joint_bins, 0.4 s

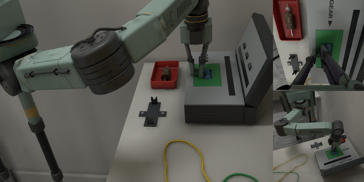R joints 35 106 -80 101 -72 96 -22, 690 149 89, -1 0 -100, 100 0 -1, 11. Torso joints 522. Camera 710 -659 544, -21 82 -54, 98 17 -12

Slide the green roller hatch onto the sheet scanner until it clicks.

128 128 127 128 127 128 128 45 128
